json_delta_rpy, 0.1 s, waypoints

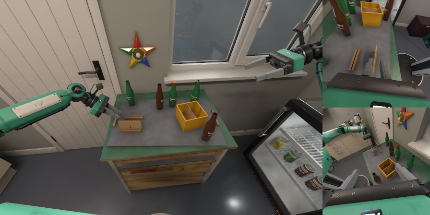R 626 -303 398, 3 87 -49, 99 -9 -11, 110. L 575 280 153, 7 -74 -67, -99 -10 1, 22. Camera 138 8 629, 73 7 -68, 10 -100 0

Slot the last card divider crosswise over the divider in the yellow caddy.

{"right": {"position": {"x": -0.1, "y": 0.1, "z": 0.1}}, "left": {"position": {"x": 1.8, "y": -9.4, "z": -15.9}}}
